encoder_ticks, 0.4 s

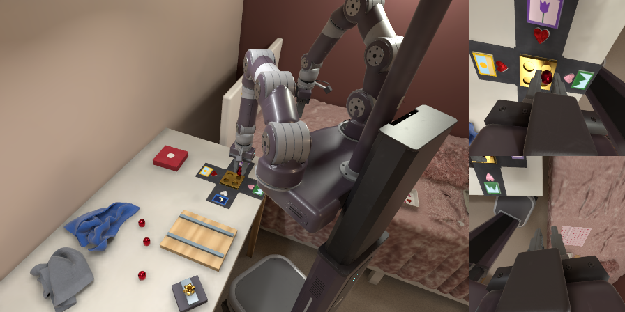R joints 10 3 38 113 0 26 -52, 346 -239 1035, 0 0 -100, 66 -75 0, 20. L joints -27 62 16 98 0 4 -34, 378 25 817, 0 0 -100, -87 -49 0, 24. Torso joints 812. Base. Camera -305 694 1676, 57 -52 -63, -62 -78 9
2161,2087,2484,3331,2049,2339,1461,20,1738,2757,2226,3162,2052,2096,1662,24,812,0,0,2048

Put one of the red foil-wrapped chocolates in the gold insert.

2161,2087,2484,3331,2050,2339,1460,20,1739,2758,2229,3159,2072,2093,1641,23,812,0,0,2048
